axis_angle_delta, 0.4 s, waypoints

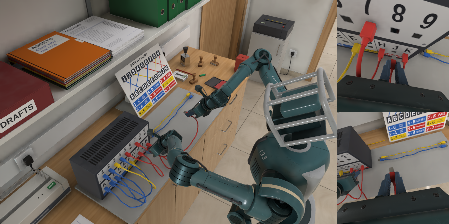R 490 -187 212, 66 -12 -75, -18 -98 0, 14. L 617 7 84, 63 -10 -77, -17 -99 -1, 14. Base. Camera 161 817 1150, 30 -69 -66, -92 -40 0

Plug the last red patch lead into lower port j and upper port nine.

right position: 0.0 0.0 0.0; gripper: 0.0
left position: 1.0 0.1 -0.1; gripper: 0.0
base: 0.0 0.0 0.0
